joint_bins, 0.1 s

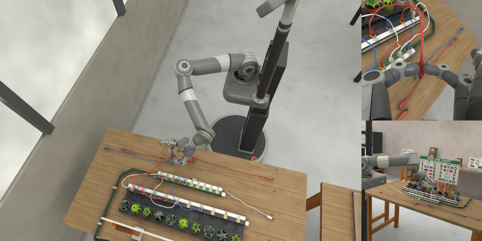R joints -23 79 73 109 80 -102 31, 370 598 225, 66 36 -66, 67 -68 29, 5, tips 0 -16 158, 30 101 173, 0 13 160, -30 101 173. Torso joints 907. Base. Camera 54 1044 1547, 22 -45 -86, -95 -29 -9

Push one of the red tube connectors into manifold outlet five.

119 131 121 133 112 117 152 0 128 128 128 128 128 128 128 128 128 128 128 128 127 128 128 128
